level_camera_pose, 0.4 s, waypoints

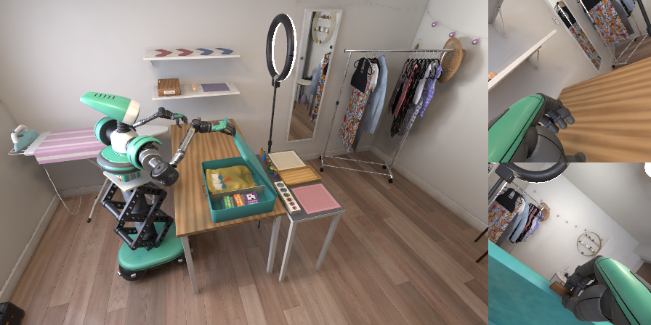R -69 652 1217, 60 77 18, 74 -63 22, 2, tips 15 48 123, 21 64 125, 4 66 124, -13 65 122, -28 64 109. L -489 848 1725, 21 95 23, -62 31 -72, 44, tips 15 -17 124, 21 -76 125, 4 -77 125, -13 -77 121, -27 -79 109. Base. Camera 1895, 1 58 82, 100 -2 0
R483663554560577518574437522002t500500500i500500500m500500500r500500500l500500500 L378712681521595523438531428044t500500500i500500500m500500500r500500500l500500500 B500500500

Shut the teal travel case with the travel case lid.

R484663555561577518574437521000t502510495i499494498m500499500r500497499 L378712681520595523438531428044t500499500r500499500 B497503500
